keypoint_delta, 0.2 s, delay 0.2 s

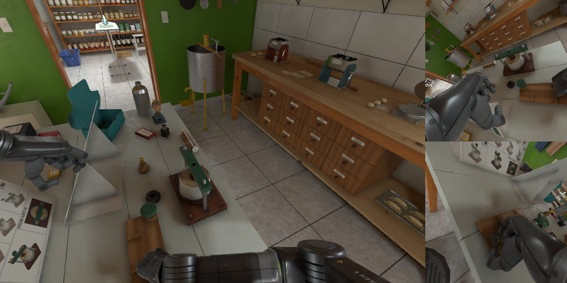R -160 660 192, 1 100 1, -85 0 52, 21, tips 17 21 106, 17 72 107, 6 43 74, -10 40 66, -22 39 60. L -339 354 309, 0 100 0, -56 1 -83, 18, tips 17 -24 106, 17 -70 108, 6 -44 74, -10 -40 66, -22 -39 59. Base. Camera 666, 0 62 79, 100 0 0

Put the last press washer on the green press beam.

R500502500495500503507500496t500505500i500496501m500500500r500500499l500500500 L500500500m500500499r500500500l500500500 B500500500
